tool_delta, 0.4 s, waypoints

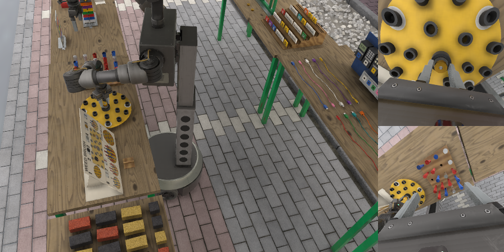R -637 1126 1790, 0 100 0, 0 0 100, 110. L -462 1457 1432, 0 100 0, 68 0 73, 37. Base. Camera 2343, 3 75 66, 100 -4 0

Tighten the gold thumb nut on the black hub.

L500500500500500500476 B500500500
